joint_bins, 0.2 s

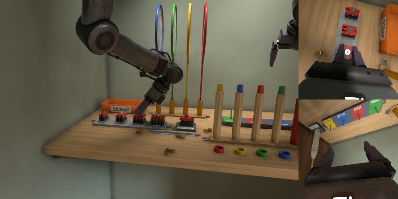R joints -2 17 1 123 -70 -79 87, 460 -256 268, 57 -8 -82, 16 99 2, 94. L joints 20 20 -43 72 -29 -98 -26, 440 288 61, 0 64 -77, 100 0 0, 26. Torso joints 532. Base. Camera -450 80 318, 96 18 -22, 19 -98 1

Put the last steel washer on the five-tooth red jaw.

128 128 128 128 128 128 128 255 125 128 133 134 127 123 126 71 128 128 128 128
